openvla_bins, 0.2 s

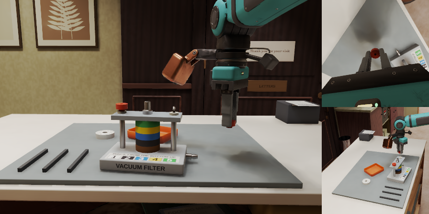R 157 30 600, 0 99 17, -55 14 -82, 24. Base. Camera 231, 0 -99 -17

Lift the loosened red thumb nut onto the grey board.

136 145 133 127 155 133 0 128 128 128
